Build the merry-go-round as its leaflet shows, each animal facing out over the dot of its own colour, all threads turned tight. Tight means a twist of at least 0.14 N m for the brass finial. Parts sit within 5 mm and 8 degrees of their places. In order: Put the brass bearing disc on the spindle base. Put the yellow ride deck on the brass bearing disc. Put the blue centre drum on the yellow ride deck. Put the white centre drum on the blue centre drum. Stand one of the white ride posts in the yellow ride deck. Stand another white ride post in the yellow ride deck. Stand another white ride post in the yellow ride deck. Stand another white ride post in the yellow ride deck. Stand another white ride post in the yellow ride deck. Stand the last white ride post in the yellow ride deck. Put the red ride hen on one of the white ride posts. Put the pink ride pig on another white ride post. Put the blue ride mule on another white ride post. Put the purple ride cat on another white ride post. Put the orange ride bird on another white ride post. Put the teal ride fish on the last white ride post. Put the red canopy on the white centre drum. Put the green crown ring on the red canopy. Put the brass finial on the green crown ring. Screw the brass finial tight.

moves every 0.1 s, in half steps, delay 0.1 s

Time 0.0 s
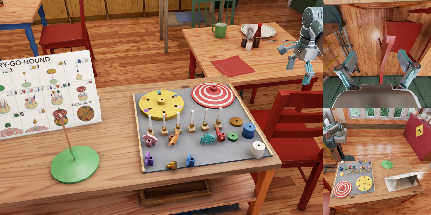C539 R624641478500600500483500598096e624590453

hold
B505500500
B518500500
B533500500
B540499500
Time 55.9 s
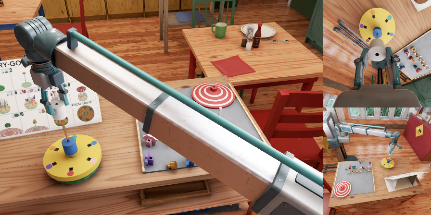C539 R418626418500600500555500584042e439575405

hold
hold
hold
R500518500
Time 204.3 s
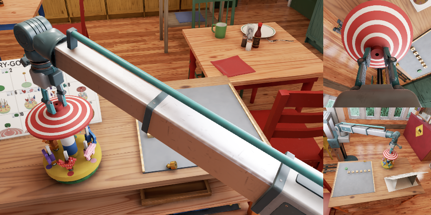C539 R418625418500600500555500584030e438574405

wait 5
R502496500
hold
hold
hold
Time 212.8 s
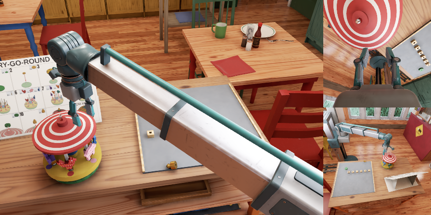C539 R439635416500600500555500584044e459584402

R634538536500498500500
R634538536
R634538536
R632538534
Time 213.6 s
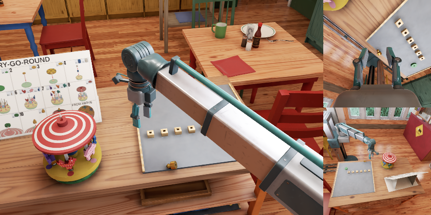C539 R483648427499600500554500584047e500595409

R632538536
R632538536500498500500
R634538534
R634538534
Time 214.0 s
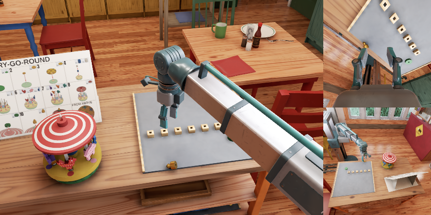C539 R505654433500600500554500584050e520601413

R634538534
R634538536
R634538536502500498503
R634540536502500498503
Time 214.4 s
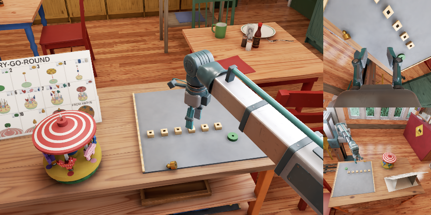C539 R527660438499600500553501585050e539606417

R632538534
R632538534
R624536531500498498500
R608534528
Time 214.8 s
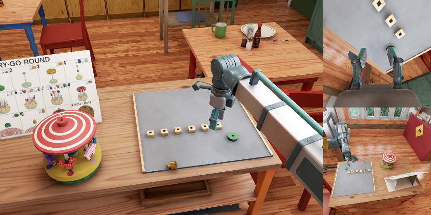C539 R548667444499600500553500585053e558612421

R583530522
R553532514500500500500
R527528508
hold
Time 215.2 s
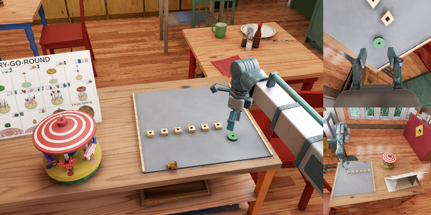C539 R564672448500600500552500585053e571616424

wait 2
R500500500
hold
R500502500
R500514500
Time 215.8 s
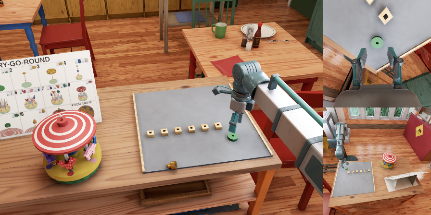C539 R565674448500600500552500585053e572618424

R500528500
R500542500
R500552498
R500556498
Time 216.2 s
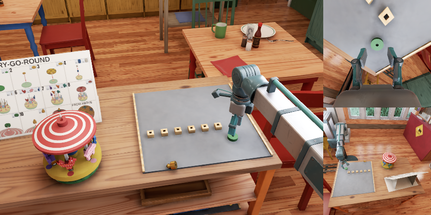C539 R565679448500600500552500585052e572621424

R500554500
R500544500
R500532500
R500520500
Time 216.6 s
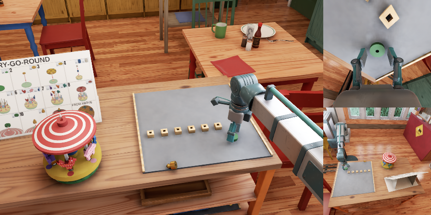C539 R565687448500600500552500585053e572629424

hold
hold
R500500500500500500476
hold
hold
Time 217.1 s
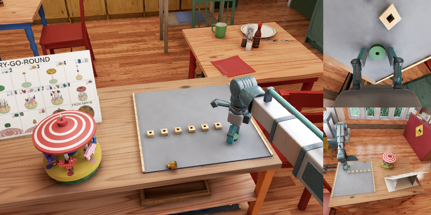C539 R565689448500600500552500585053e572631424

hold
hold
hold
hold
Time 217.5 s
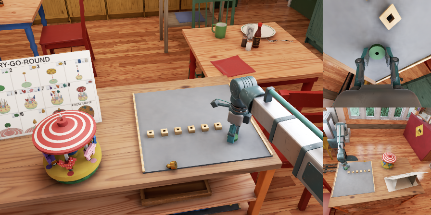C539 R565689448500600500552500585038e572631424

hold
R500480500
R496458500
R478434494
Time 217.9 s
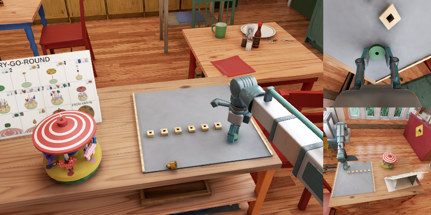C539 R565688448500600500552500585038e572631424

R453426489
R419430484
R393440478
R375448475
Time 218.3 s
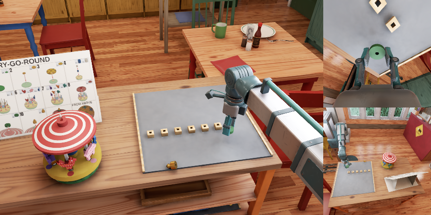C539 R557676446500600500553500585038e567621423

R368452472
R366452472500502500500
R366452472
R364450472
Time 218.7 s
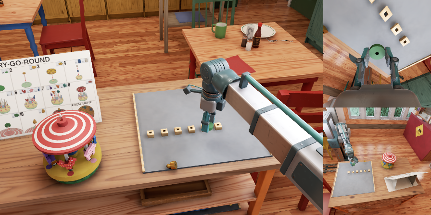C539 R535668442501600500553500585038e549614420

R364450472
R364450470
R366452472
R366450472
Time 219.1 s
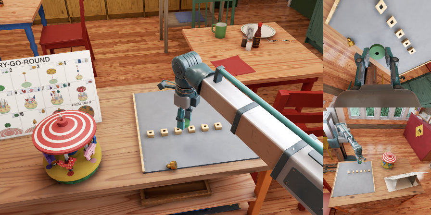C539 R513660438501600500553499585038e529607417

R366450472
R364450472500502502500
R364450470
R364452470
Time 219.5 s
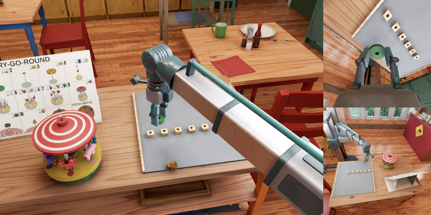C539 R491652433500600500554499584038e509600415

R364452472
R364450472
R366450472
R366450472
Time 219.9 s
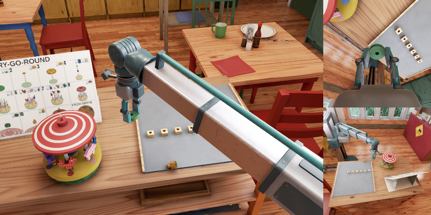C539 R469644429500600500554500584038e489592412

R366452472
R364450472
R364450470500502500500
R366450472
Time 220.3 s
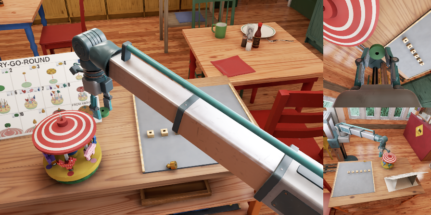C539 R447636425500600500554500584038e468585409

R370452473
R383458476
R401466479
R429486485
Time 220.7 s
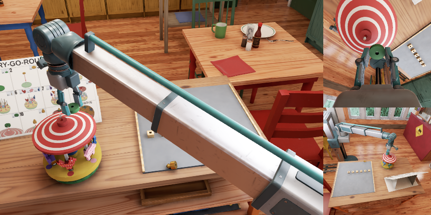C539 R426628420501600500555499584038e448577407

R457504491
R478512496
hold
hold
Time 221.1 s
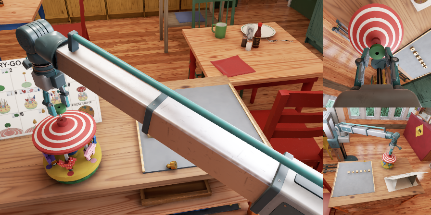C539 R418628419500600500555500584038e439576405

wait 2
R500504498
R500508498
R498512496
R498514496
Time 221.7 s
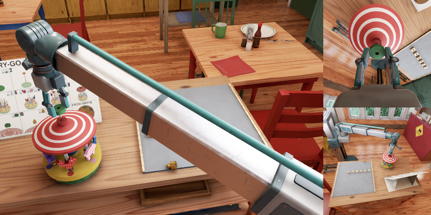C539 R418629419500600500555500584038e439577405

R498514498
R500516500
R500516500
R500516500
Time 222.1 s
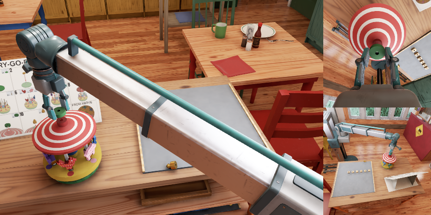C539 R418631418500600500555500584038e438579405

R500514500
R500514500
R500512500
hold
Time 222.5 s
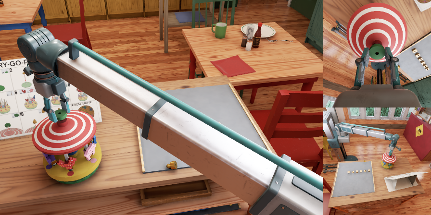C539 R418633418500600500555500584038e438581405

R500504500
hold
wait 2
R500506500
R500510500
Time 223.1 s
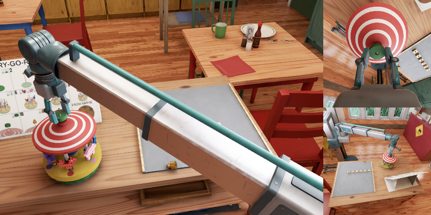C539 R418635418500600500555500584038e438582405

R500514500
R500514500
R500512500
hold
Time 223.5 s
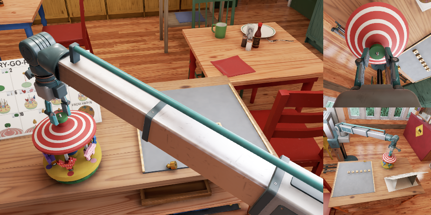C539 R418636418500600500555500584038e438584405

hold
hold
R500500500500500500514
hold
hold
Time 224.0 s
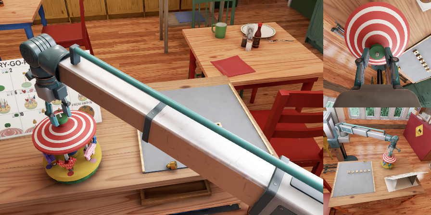C539 R418637418500600500555500584038e438585405

hold
hold
hold
R500496500
R500480500
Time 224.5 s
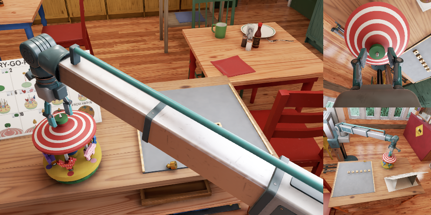C539 R418637418500600500555500584052e438585405

R502456500500502500500
R510426499500510502500
R524408498502522504500
R550434498504546506500
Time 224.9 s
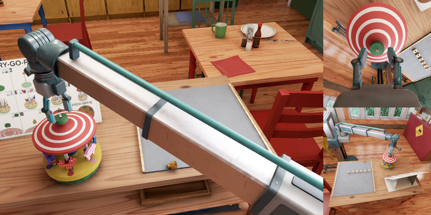C539 R418632418500600500556500583052e439580405

R577478496508568507497
R595524495510584507500
R601548495512592507500
R605558496512594507500
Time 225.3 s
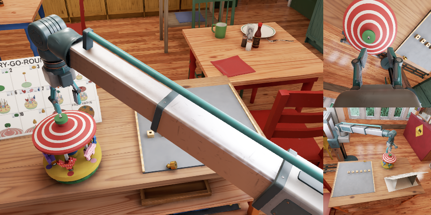C539 R428625418497600504579500561049e450574401

R605562496514594505500
R605562496514594503500
R605562494514594501497
R605562494514596499500
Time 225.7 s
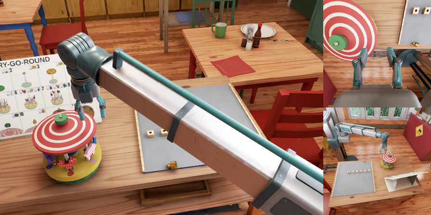C539 R445635417499599513599500513049e466584395

R605564494514596497500
R605562494512596495500
R607562494513594493500
R607562494511594493500
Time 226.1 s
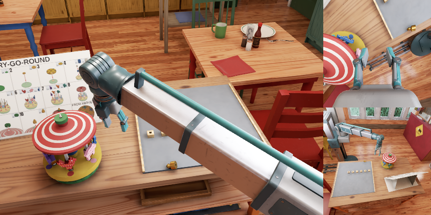C539 R463645415508598519591500460046e478594390

R607562494511594491497
R605562492509594489500
R605562492507594486496
R605562492505596486500
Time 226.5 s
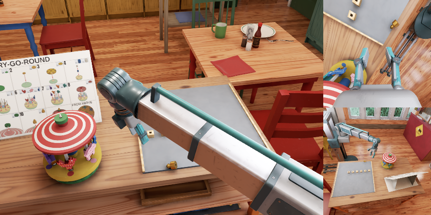C539 R480655414522596516558500419043e487604390

R605562492505594486500
R597558491503588488500
R585554492501576488500
R561546494501556492500
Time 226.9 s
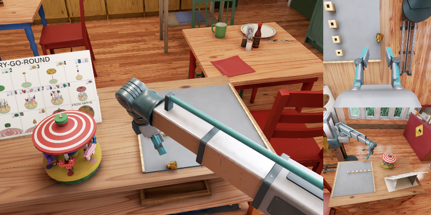C539 R497665413535594503509500400042e496614394

R536542497500534494500
R516528499
hold
hold
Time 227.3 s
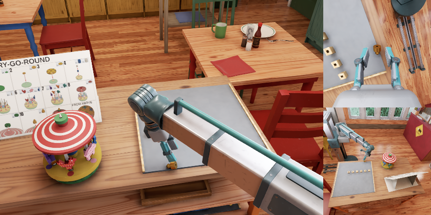C539 R505672412538592494484500401042e501620398

hold
hold
R498512500
R498526500
R498544500
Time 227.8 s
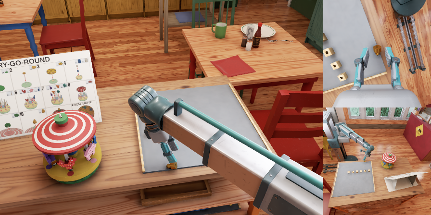C539 R505673412538592494483500401042e501621398

R498554500
R500558500
R500556500
R500546500
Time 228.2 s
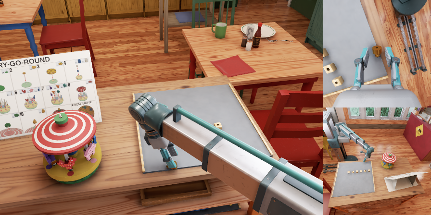C539 R505681412538592494483500401042e501628398

R500534500
R500518500
R500508500
hold
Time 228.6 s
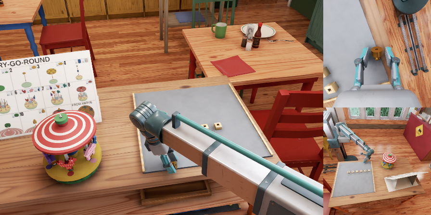C539 R505688412538592494483500401042e501633398

R500502500500500500475
hold
hold
hold
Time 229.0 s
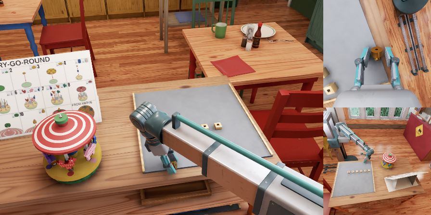C539 R505688412538592494483500401036e501634398

hold
hold
hold
hold
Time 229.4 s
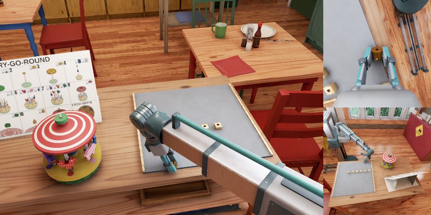C539 R505688412538592494483500401026e501634398

R500480500
R496460500500500502500
R482432503501494512500
R462418505502486526500
R431414509503474544500
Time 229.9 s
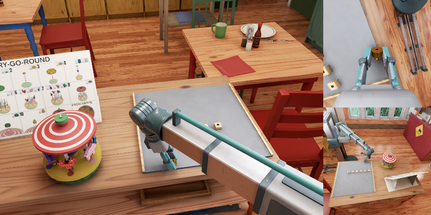C539 R504683412537593494484500401026e501629398

R405420511502464560500
R389424512499458570500
R381426511497456576500
R379424511492456578500
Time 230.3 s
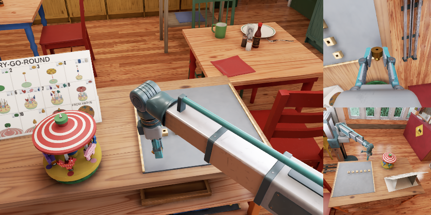C539 R491670414509600499501499400026e504615397

R377424511486456579500
R379424511480456579500
R379422511476454576500
R381420511471454574500
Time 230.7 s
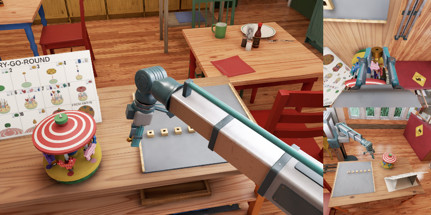C539 R471658415468594490527499404026e506607403

R381420511467454574500
R381420509461456571500
R383420510457456569500
R383418510453456565500
